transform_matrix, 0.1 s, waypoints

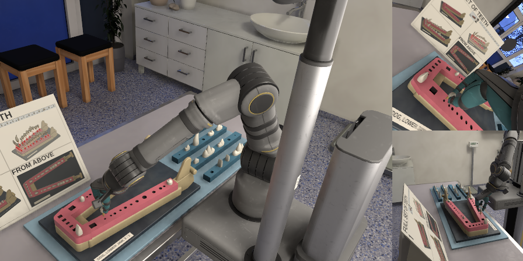R 331 318 925, -1 0 -100, 99 -12 -1, 2, tips 13 29 105, 13 50 106, 6 36 57. Base. Camera -247 708 1608, 51 -67 -54, -77 -64 7
matrix: 0.120 0.993 -0.006 0.331 0.993 -0.120 -0.001 0.318 -0.002 -0.005 -1.000 0.925; gripper: 0.002; thumb: 0.013 0.029 0.105; index: 0.013 0.050 0.106; middle: 0.006 0.036 0.057
base: 0.000 0.000 0.000

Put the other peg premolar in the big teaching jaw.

matrix: 0.120 0.993 -0.006 0.328 0.993 -0.120 -0.001 0.316 -0.002 -0.005 -1.000 0.924; gripper: 0.000; thumb: 0.013 0.035 0.103; index: 0.014 0.043 0.104
base: 0.001 0.000 0.000
